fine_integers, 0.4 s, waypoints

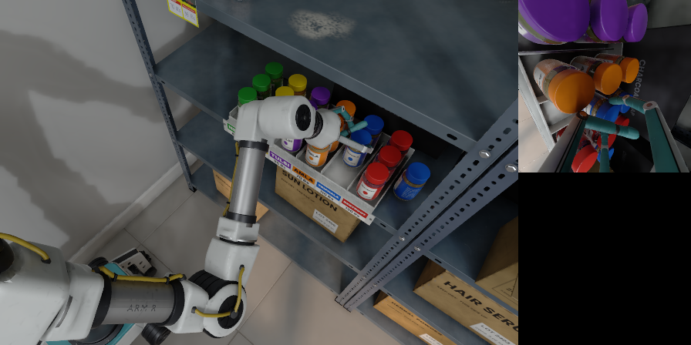R 734 -368 884, 68 -25 -69, 54 -47 70, 65, tips 0 54 154, 15 8 200, -40 23 199. Base. Camera 182 -520 1573, 40 33 -85, 63 -77 0
73390,-36828,88365,21806,11319,7060,6521,0,5362,15399,1495,807,19988,-4013,2328,19934,0,0,0

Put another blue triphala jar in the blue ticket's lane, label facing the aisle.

73401,-36825,88315,21800,11323,7055,8206,0,5367,15389,2454,1404,19886,-5613,3222,19852,2,2,-1
